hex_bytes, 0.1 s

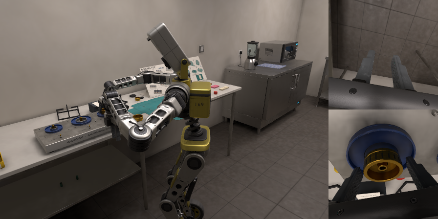R -448 606 1525, -32 91 26, -63 0 -78, 78. L -253 540 988, 0 100 0, 65 0 -76, 30. Base. Camera 702, -1 37 93, 100 3 0

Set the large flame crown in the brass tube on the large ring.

7D18017978008008004A5800800800800800800BA3800800800
